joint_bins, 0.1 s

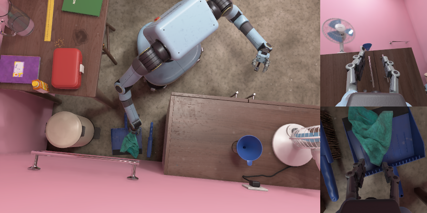R joints 10 33 62 22 -41 46, 310 -587 82, 9 -28 -96, -78 -61 10, 46. L joints 27 34 109 160 -58 -110, 533 217 716, 25 -76 60, -87 -45 -20, 48. Torso joints 13. Camera 497 -477 2055, -11 9 -99, 64 77 0

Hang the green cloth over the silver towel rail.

128 127 122 129 139 124 113 128 128 128 128 128 128 117 128
